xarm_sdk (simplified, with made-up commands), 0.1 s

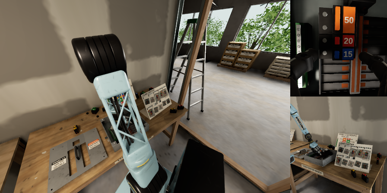R 498 -243 100, 28 -22 -94, -38 -92 10, 82, tips 0 -53 175, 30 109 170, 0 52 178, -30 100 173. Base. Camera -13 128 836, 44 -70 -56, -84 -54 0
arm.set_servo_cartesian([497.7, -243.3, 100.5, 173.8, -19.8, -20.4])
arm.set_gripper_position(455)
arm.move_thumb(0.0, -53.2, 175.4)
arm.move_index(30.3, 108.7, 169.8)
arm.move_middle(0.0, 51.6, 177.7)
arm.move_ring(-30.3, 100.4, 173.1)
base.move(0.0, 0.0, 0.0)

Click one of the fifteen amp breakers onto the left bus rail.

arm.set_servo_cartesian([495.4, -234.2, 124.7, 173.8, -19.7, -19.9])
arm.set_gripper_position(566)
arm.move_thumb(0.0, -64.5, 175.4)
arm.move_index(30.3, 119.5, 161.0)
arm.move_middle(0.0, 61.6, 177.7)
arm.move_ring(-30.3, 119.3, 160.9)
